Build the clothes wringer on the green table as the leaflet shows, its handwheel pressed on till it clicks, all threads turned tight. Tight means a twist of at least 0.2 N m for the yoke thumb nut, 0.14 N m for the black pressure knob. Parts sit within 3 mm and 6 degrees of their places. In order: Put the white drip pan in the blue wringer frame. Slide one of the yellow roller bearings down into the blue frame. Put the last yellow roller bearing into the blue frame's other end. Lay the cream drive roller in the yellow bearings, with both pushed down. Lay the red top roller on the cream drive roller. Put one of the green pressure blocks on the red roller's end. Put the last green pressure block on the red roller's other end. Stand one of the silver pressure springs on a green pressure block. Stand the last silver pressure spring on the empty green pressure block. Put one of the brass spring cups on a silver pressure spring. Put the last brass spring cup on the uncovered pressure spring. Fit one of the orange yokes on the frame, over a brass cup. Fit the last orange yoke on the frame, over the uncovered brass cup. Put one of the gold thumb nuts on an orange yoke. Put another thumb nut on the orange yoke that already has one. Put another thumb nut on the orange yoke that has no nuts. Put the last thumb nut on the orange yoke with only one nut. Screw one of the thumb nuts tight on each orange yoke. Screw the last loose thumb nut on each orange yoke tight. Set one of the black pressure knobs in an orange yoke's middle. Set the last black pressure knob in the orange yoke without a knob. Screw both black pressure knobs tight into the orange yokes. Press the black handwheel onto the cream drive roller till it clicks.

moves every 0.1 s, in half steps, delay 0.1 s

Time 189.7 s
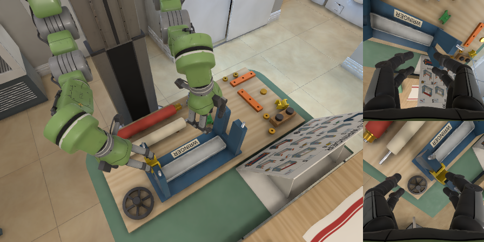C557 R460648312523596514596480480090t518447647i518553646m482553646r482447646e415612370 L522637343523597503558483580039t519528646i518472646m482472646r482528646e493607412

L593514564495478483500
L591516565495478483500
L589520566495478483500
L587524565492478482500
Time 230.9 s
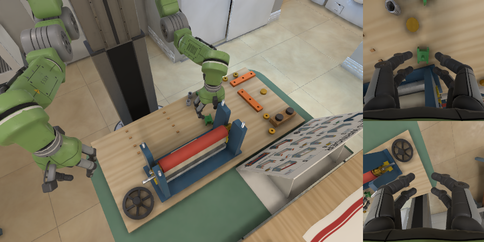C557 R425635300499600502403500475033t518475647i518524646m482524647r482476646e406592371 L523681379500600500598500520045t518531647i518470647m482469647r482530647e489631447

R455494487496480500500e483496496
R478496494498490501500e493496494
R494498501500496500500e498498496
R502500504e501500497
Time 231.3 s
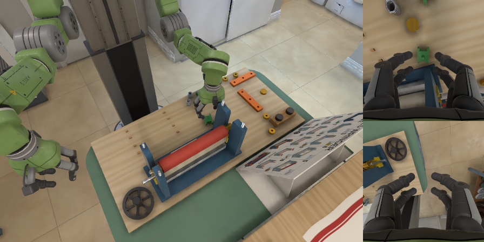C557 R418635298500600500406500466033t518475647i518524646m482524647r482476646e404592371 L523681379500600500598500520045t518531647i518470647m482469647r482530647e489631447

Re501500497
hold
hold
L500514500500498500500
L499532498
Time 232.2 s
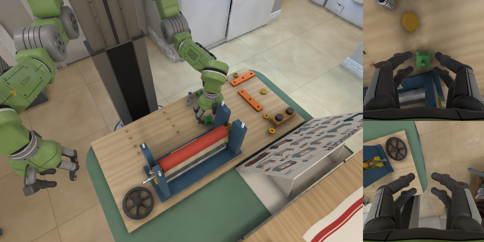C557 R419635298500600500406500466033t518475647i518524646m482524647r482476646e404592371 L523692378500600501598500521045t518531647i518470647m482469647r482530647e489634447

L499510503t500491500i500509500m500508500r500491500
R499498503 Lt500497500i500502500m500502500r500498500
Lt500488497i500516495m500516496r500483495
Lt500497500i500503500m500502500r500497500
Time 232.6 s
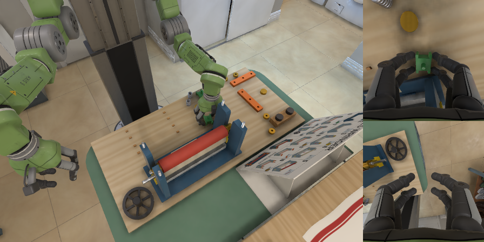C557 R419635298500600500406500466033t518475647i518524646m482524647r482476646e404592371 L522693378500600500598500521032t518524646i518476646m482475646r482524646e488635448

Lt500495500i500504500m500504500r500496500
Lt500489496i500516495m500515495r500485495
Lt500475488i500536481m500536482r500465482
Lt500468482i500546471m500545473r500456472
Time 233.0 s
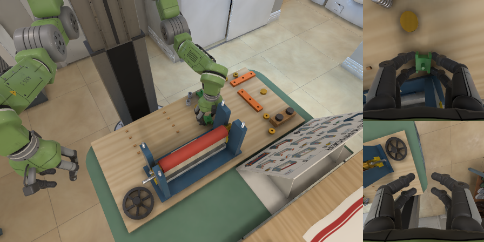C557 R419635298500600500406500466033t518475647i518524646m482524647r482476646e404592371 L522693378500600500598500521026t518521646i518478646m482478646r482520646e488635448

Lt500471485i500542476m500541477r500460477
Lt500473486i500540477m500539478r500461478
L500492500t500474487i500539478m500539479r500462479
L500482500i500540478r500463480
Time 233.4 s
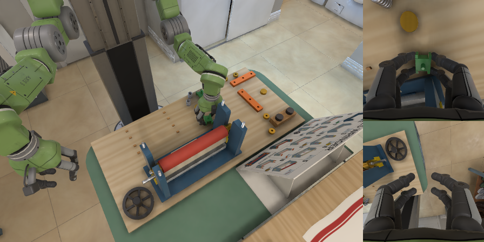C557 R419635298500600500406500466033t518475647i518524646m482524647r482476646e404592371 L522693378500600500598500521025t518520645i518479646m482479645r482520645e488634448

L490462498498498501500
L473440492494496501500
L455424480487496501500
L437422470484492503500
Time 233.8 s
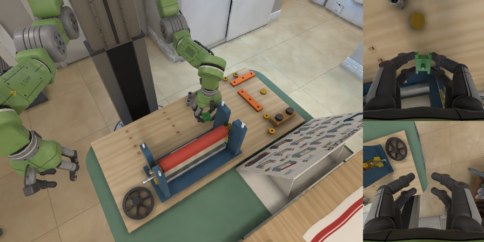C557 R419635298500600500406500466033t518475647i518524646m482524647r482476646e404592371 L517681376500600495597501523025t518520645i518479646m482479645r482520645e487633449

L430426458484490503500
L430430448486490502500
L434432437488488503500
L439434428491488504500
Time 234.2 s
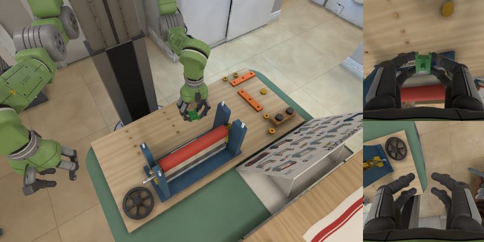C557 R418635298500600500406500466033t518475647i518524646m482524647r482476646e404592371 L503666364500599485595505530025t518520645i518479646m482479645r482520645e485630445

L443438424495488504500
L450442419500488504500
L454442413503488503500
L460444408505488502500
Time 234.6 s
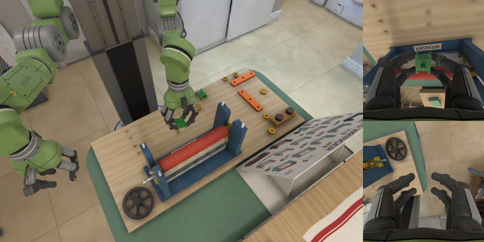C557 R419635298500600500406500466033t518475647i518524646m482524647r482476646e404592371 L491654347499599484592507539025t518520645i518479646m482479645r482520645e485623427

L463448405508488503500
L466454401512488502500
L463460403513488501500
L453470407513490501500
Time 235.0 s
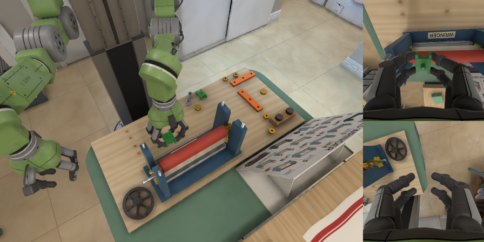C557 R418635298500600500406500466033t518475647i518524646m482524647r482476646e404592371 L483644325499600494588503548025t518520645i518479646m482479645r482520645e482607403

L449480426512492502500
L454490454504494500500
L468498481500496500500
hold
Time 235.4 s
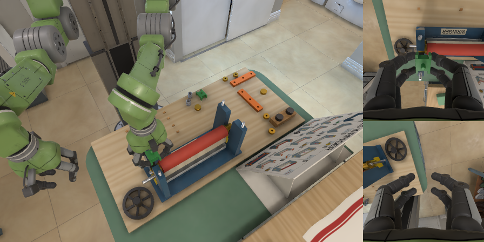C557 R418635297500600500406500466033t518475647i518524646m482524647r482476646e404592372 L474642314500600500585500552025t518520645i518479646m482479645r482520645e477595390

hold
hold
hold
hold
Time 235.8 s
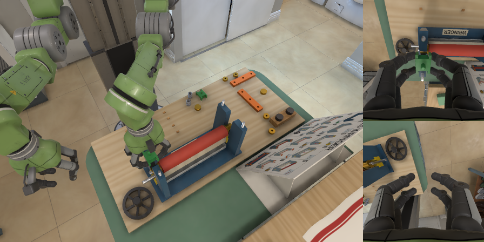C557 R419635298500600500406500466033t518475647i518524646m482524647r482476646e404592372 L474642314499600500585501552025t518520645i518479646m482479645r482520645e477595390

hold
L501498502
hold
hold
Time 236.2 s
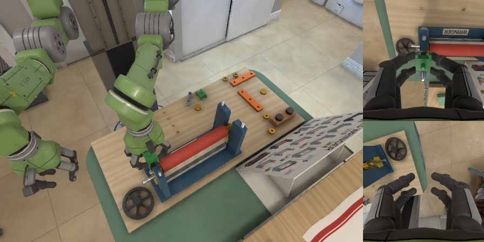C557 R418635298500600500406500466033t518475647i518524646m482524647r482476646e404592372 L473642313499600500585501552025t518520645i518479646m482479645r482520645e477595390

hold
hold
L502504504
L502512504
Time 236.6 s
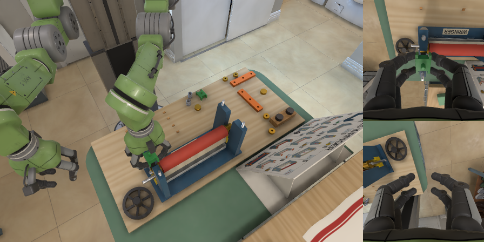C557 R419635298500600500406500466033t518475647i518524646m482524647r482476646e404592372 L474643313499600499585501552025t518520645i518479646m482479645r482520645e477595390

L501518506
L501522506
L501526506
L502532504
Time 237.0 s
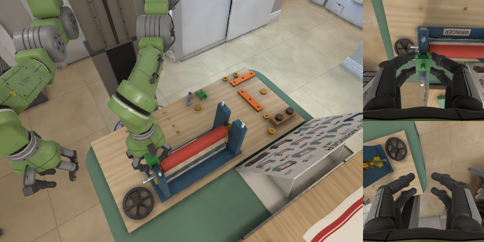C557 R418635298500600500406500466033t518475647i518524646m482524647r482476646e404592372 L474647314499600500585501552025t518520645i518479646m482479645r482520645e478598391

L502544504
L502550504
L502548504
L502542504
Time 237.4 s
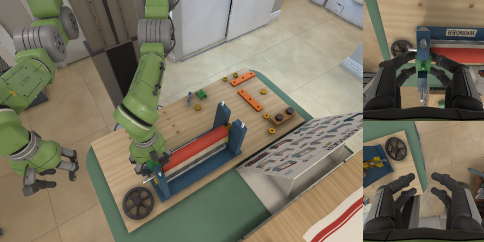C557 R418635298500600500406500466033t518475647i518524646m482524647r482476646e404592372 L474658314499600500585501552025t518520645i518479646m482479645r482520645e478602391

L500528504
L501516506
hold
hold
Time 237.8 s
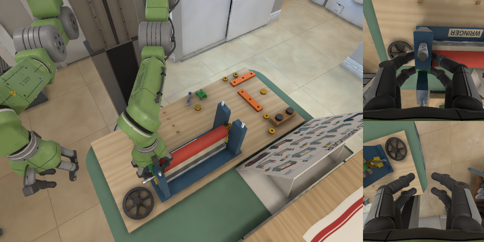C557 R418635298500600500406500466033t518475647i518524646m482524647r482476646e404592372 L474662314499600499585501552025t518520645i518479646m482479645r482520645e478603392

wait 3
L501498506
hold
hold
Lt500480491i500532485m500530486r500471487
L502498506500498500500t500493498i500512497m500511497r500489497
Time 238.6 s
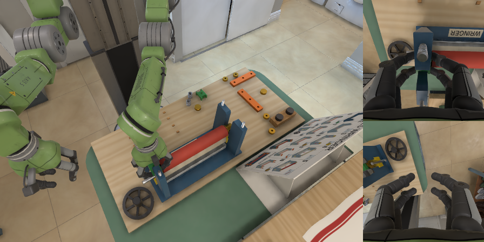C557 R418635298500600500406500466033t518475647i518524646m482524647r482476646e404592372 L474662314499600499585501552025t518520645i518479646m482479645r482520645e478604392

Lt500501500i500500501m500500501r500500501
Lt500501500i500499500m500499500r500501500
Lt500502500i500499500m500499500r500502500
Li500499499m500499499r500502499
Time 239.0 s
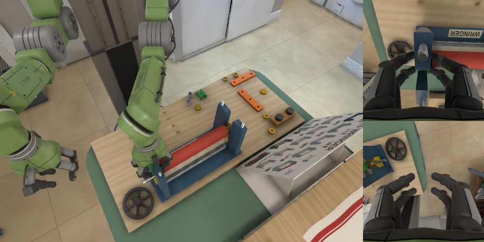C557 R418635298500600500406500466033t518475647i518524646m482524647r482476646e404592372 L474662314499600499585501553030t518522646i518476647m482476646r482522646e478603392

Lt500506500i500495500m500496500r500506500
Li500494499m500494500r500508500
Lt500505500i500494500m500494500r500510501
Lt500503500i500497500m500497500r500508501
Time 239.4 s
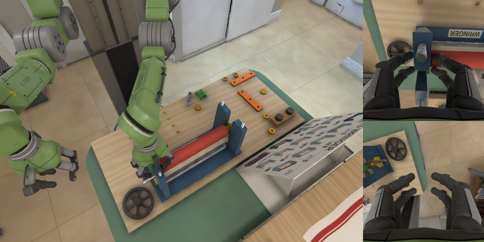C557 R419635298500600500406500466033t518475647i518524646m482524647r482476646e404592372 L474662314499600500585501553041t518528646i518471646m482471646r482528646e478604392

Lt500502501i500499501m500499501r500506502
hold
L500496504r500502501
L500488504
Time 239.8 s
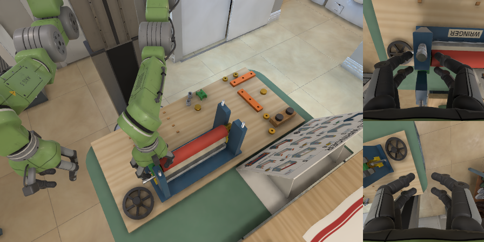C557 R418635298500600500406500466033t518475647i518524646m482524647r482476646e404592372 L474662314500600500585501553044t518530647i518469647m482469647r482533647e478603392

L501474506t500501500
L502446506498500501500i500499500r500499500
L508426509r500498500
L527422528493500499500
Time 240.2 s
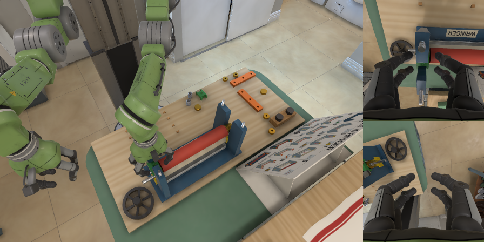C557 R418635298500600500406500466033t518475647i518524646m482524647r482476646e404592372 L474652315499600499585501553045t518531647i518469647m482470647r482533647e478602392

L546434550488500497500m500499500
L561466572487500495500
L569498584488500497500
L568524588490500498500
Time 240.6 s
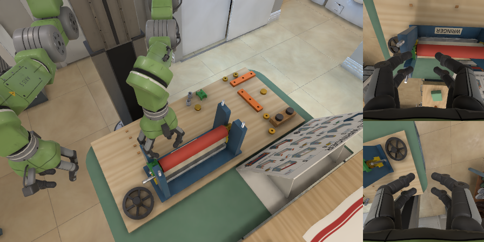C557 R418635298500600500406500466033t518475647i518524646m482524647r482476646e404591372 L486644327501599488585505553046t518531647i518469647m482469647r482532647e483611406

L564536588492500497500
L560544588
L555548587499498498500
L551550589
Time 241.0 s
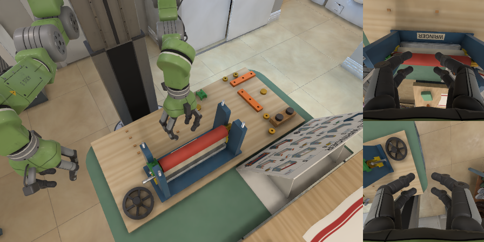C557 R419635298500600500406500466033t518475647i518524646m482524647r482476646e404592371 L498652345502599484585506553046t518531647i518469647m482469647r482532647e487623424

L547552589
L543552590
L544552592504500500500
L540550592507500501500
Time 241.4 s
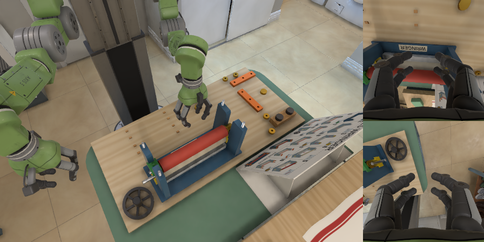C557 R418635298500600500406500466033t518475647i518524646m482524647r482476646e404592371 L508663363503599485585506553046t518531647i518469647m482469647r482532647e487631442

L535550592509500501500
L534548594509500501500
L532546595511500500500
L527544597512500502500
